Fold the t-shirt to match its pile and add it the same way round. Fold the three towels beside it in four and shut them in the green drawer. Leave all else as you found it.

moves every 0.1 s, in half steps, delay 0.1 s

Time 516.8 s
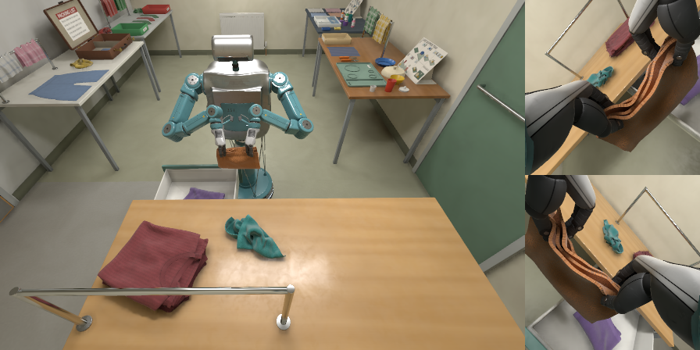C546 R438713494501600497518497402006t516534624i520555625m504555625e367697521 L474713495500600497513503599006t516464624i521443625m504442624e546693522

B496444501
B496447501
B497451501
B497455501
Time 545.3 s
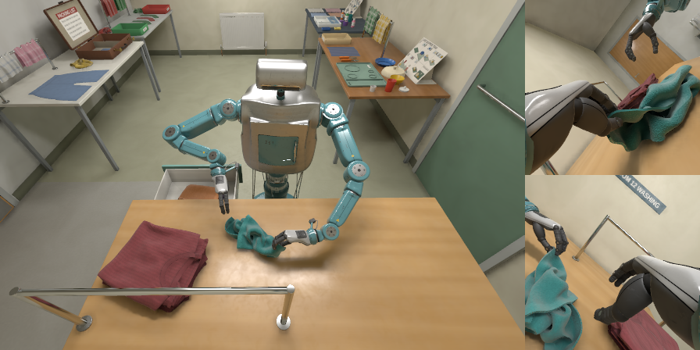C546 R460707400515588454510453413060t515509625i521584625m504585625e389678487 L513725367430569484568572515000t516460623i521445624m505445624e604683428

R494490499507494487500 L509440511500486500500
R494488499507494487500t500499500 L511440511500486502500
R492488497507494487500 L511442513500488502500
R494488497507494487500 L511442513500488500500
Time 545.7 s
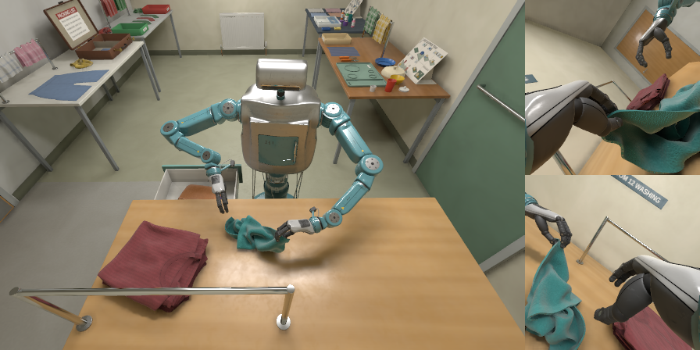C546 R458705400525588460510456411060t515509625i521584625m504585625e387673489 L516712369432569477566572522000t516460623i521445624m505445624e615677431

R494490499507494489500 L511442513500486500500
R496490498507494489500i500501500m500501500 L511440513500486500500
R496488498507494487500 L512440515502486500500
R496488496507494487500 L511442513500486500500
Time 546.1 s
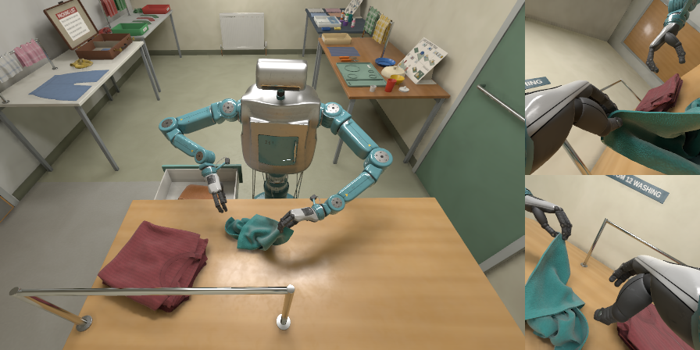C546 R458703400535587466510460409061t515509625i521585625m504585625e386670491 L518699372435569470563572529000t516460623i521445624m505445624e622670434

R496488498507494487500 L509442513500486500500
R496490498509494487500t500499500 L509442513500486500500
R498490498509494485500 L512442515500486500500
R498490496509494485500i500501500 L512442515500488500500
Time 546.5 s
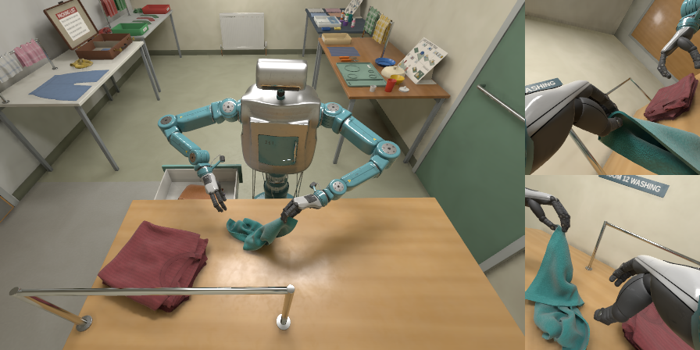C546 R457700400543585472511464407062t515509625i521585625m504585625e386668491 L520688374438570464560572535000t516460623i522445624m505446624e626665436

R498488496509496485500 L512442515500488500500
R498488498509496485500t500499500m500501500 L512442515500486500500
R498488498507496485500 L510442517500486500500
R498488498509494485500 L512442517500486500500
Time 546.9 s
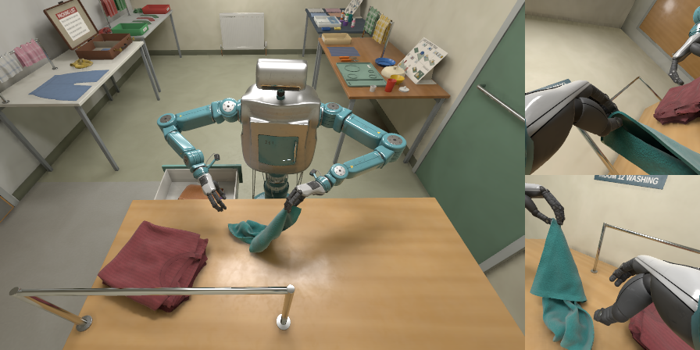C546 R457697400555581479510469406063t515508625i521586625m504586625e385666491 L523674377442570457556572542000t516460623i522445624m505446624e630655439

R498488496509494485500 L512442517500486500500
R500488496508496483500t500499500i500501500 L510442515500486500500
R500488498508496483500 L510442515500486500500
R498488498509496485500m500501500 L510442517500486500500
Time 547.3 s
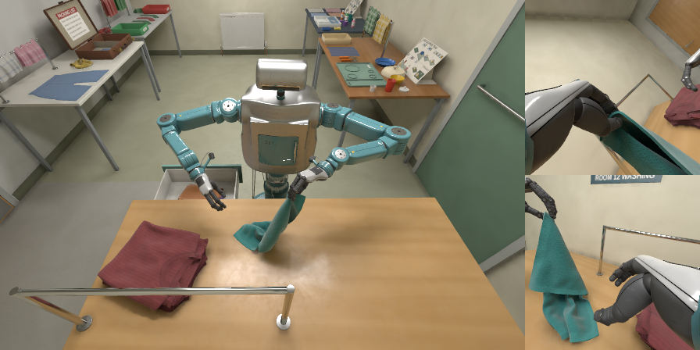C546 R457695399564576486511473404064t515507625i521586625m504586625e386666491 L526663380447570452551572547000t516460623i522445624m505446624e632649440

R498490498509494485500 L508442517500486500500
R500490496509494485500t500499500 L508442515500486500500e499460506
R498488496508496483500 L506440516500486500500e497458506
R498488498508496483500i500501500m500501500 L508440515500486500500e493458507
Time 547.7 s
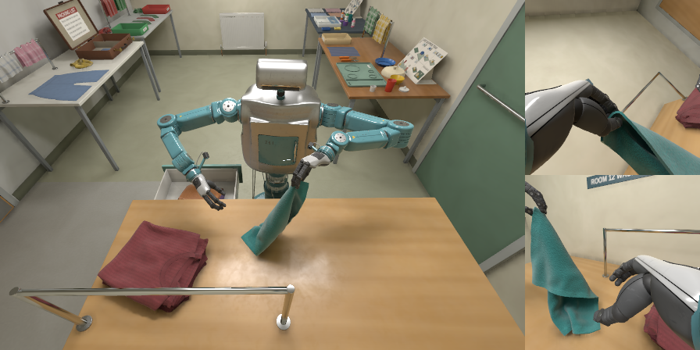C546 R457692399572569493511478403065t515507625i521587625m504587625e386667490 L528651384452570447546572552000t516460623i522445624m505446624e632642442

R500488498506496483500 L506442518500486500500
R502488496508498483500t500499500i500501500 L506442516500488500500
R504488496508498483500e501500494 L505440514500488500500
R504488498508498483500i500501500m500501500e501502494 L505440514500488500500
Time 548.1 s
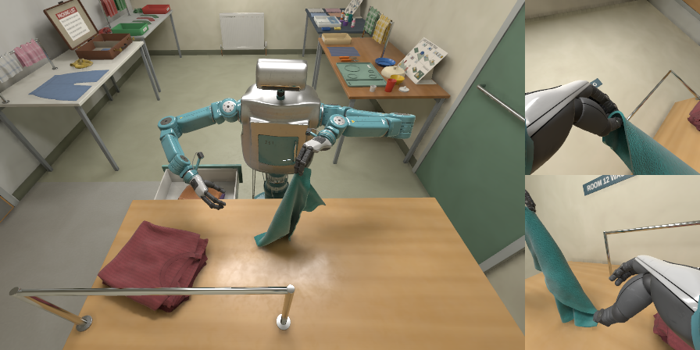C546 R457689398581559498511482402066t515506625i521588625m504588625e387669489 L529638387458570442541572557000t516460623i522445624m505446624e631634443

R504488498508498483500 L506440516498488500500
R506490497508498483500t500499500 L506442516500488500500
R506488497508498483500 L504440516500488500500
R506488497509498485500i500501500m500501500 L503442514500488500500e483458510
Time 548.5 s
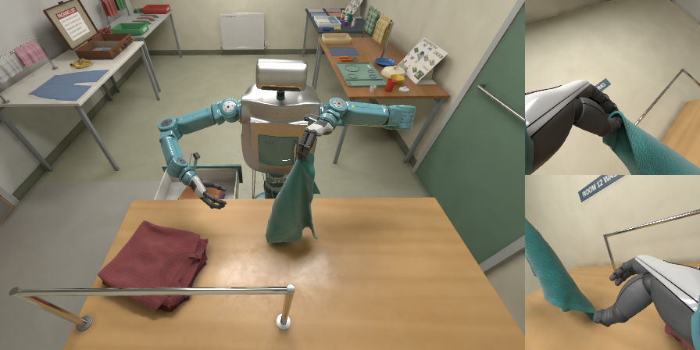C546 R459686398588547504511487401068t515506625i521588625m504588625e387671487 L531624390464570438535572561000t516460623i522445624m505445624e628624445

R506488497509498485500 L503446514500488500500e485460512
R506490497507498485500 L503450512500488500500e485466510
R506494497505498489500 L501462510500492500500e487474507
R504496498503498492500 L501472506500494500500i499511495
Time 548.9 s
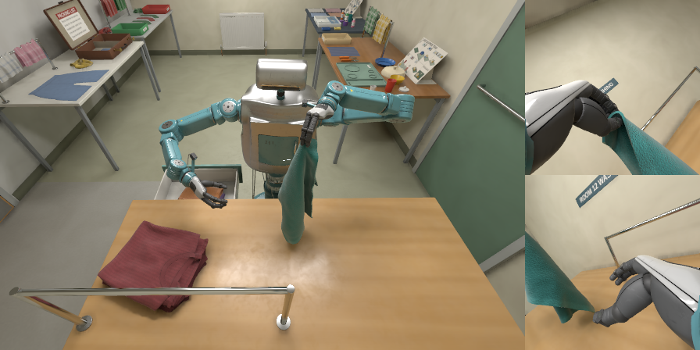C546 R460683398592538507511492401069t515505625i521589625m504589625e388672486 L532614393469570436530572563000t516460623i522445624m505445624e625618447

R502496500 L502484504
Li499511496
hold
hold
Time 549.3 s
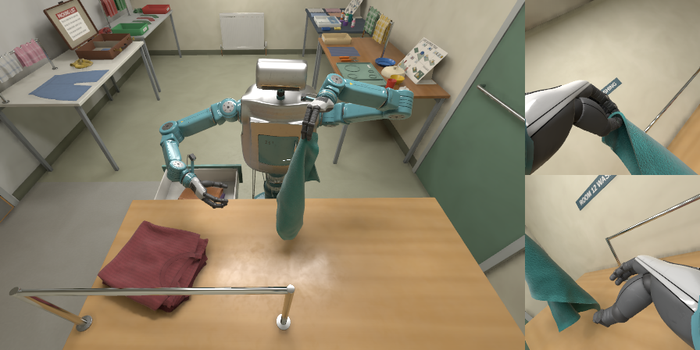C546 R461682398594534509512493401069t515505625i521589625m504589625e388673485 L532610394470570435528572564000t516460623i522445624m505445624e624615448

hold
Li498511495
hold
hold
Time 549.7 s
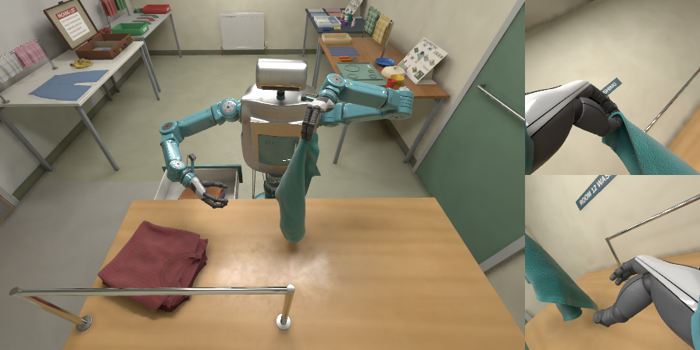C546 R461682398594534509512492401069t515505625i521589625m504589625e388673485 L532610394470570435528572564000t516460623i522445625m505446624e624615448

hold
hold
hold
hold
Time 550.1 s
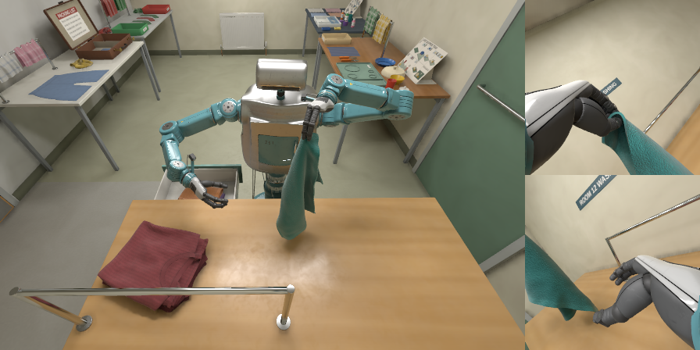C546 R461682398594534509512492401069t515505625i521589625m504589625e388673485 L532610394470570435528572564000t515460623i520445624m505446624e624615448

hold
hold
hold
hold
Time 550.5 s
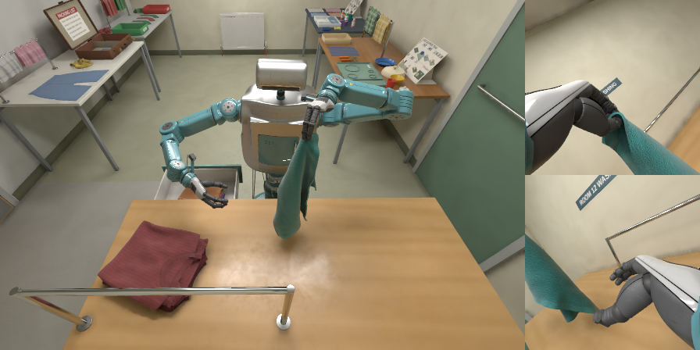C546 R461682398594534509512492401069t515505625i521589625m504589625e388673485 L532610394470570435528572564000t515460623i520445624m505446624e624615448

hold
hold
hold
hold
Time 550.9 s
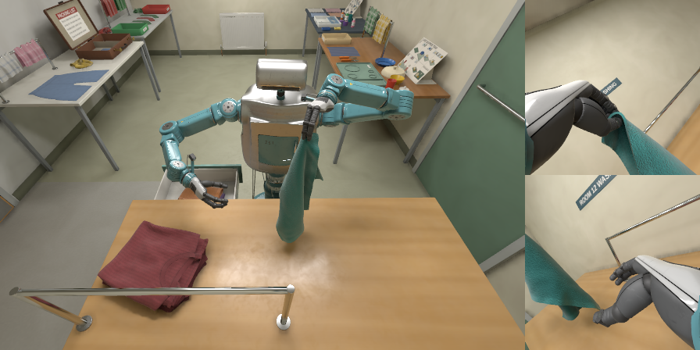C546 R461682398594534509512492401069t515505625i521589625m504589625e388673485 L532610394470570435528572564000t515460623i520445624m505446624e624615448

hold
hold
hold
hold
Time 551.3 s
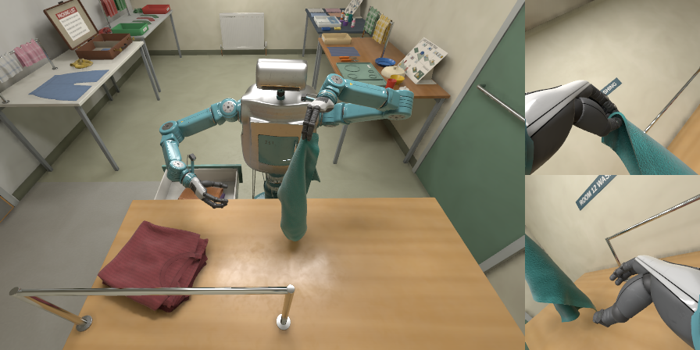C546 R461682398594534509512492401069t515505625i521589625m504589625e388673485 L532610394470570435528572564000t515460623i520445624m505446624e624615448

hold
hold
hold
hold
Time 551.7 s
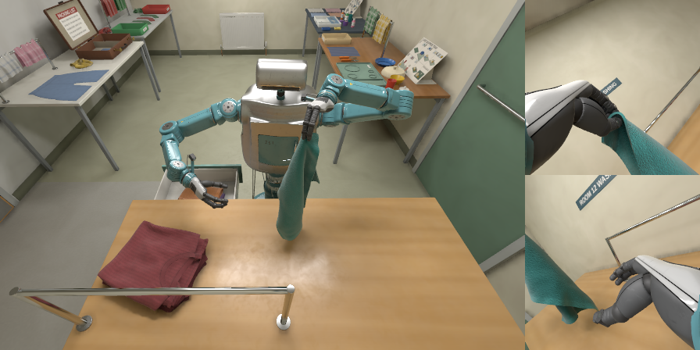C546 R461682398594534509512492401069t515505625i521589625m504589625e388673485 L532610394470570435528572564000t515460623i520445624m505446624e624615448

hold
hold
hold
hold
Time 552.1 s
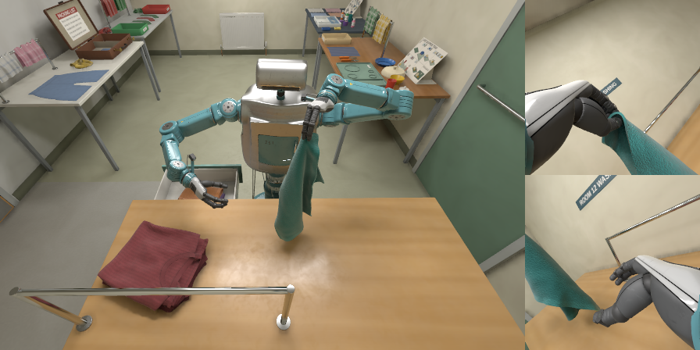C546 R461682398594534509512492401069t515505625i521589625m504589625e388673485 L532610394470570435528572564000t515460623i520445624m505446624e624615448

hold
hold
hold
hold
